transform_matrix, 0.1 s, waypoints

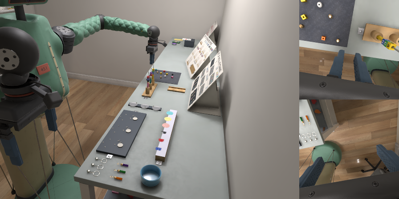R 508 -538 1192, 0 0 -100, 0 -100 0, 110. L 532 602 1009, 0 -1 -100, -7 -100 1, 21. Base. Camera 834 -859 1526, -18 86 -48, 97 23 4
right matrix: 1.000 0.000 -0.002 0.508 0.000 -1.000 0.002 -0.538 -0.002 -0.002 -1.000 1.192; gripper: 0.110
left matrix: 0.997 -0.075 0.002 0.532 -0.075 -0.997 -0.006 0.602 0.002 0.006 -1.000 1.009; gripper: 0.021
base: 0.000 0.000 0.000

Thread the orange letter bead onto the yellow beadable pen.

right matrix: 1.000 -0.001 -0.001 0.508 -0.001 -1.000 0.001 -0.539 -0.001 -0.001 -1.000 1.191
left matrix: 0.995 -0.100 0.006 0.522 -0.100 -0.995 -0.006 0.676 0.007 0.006 -1.000 0.946; gripper: 0.022
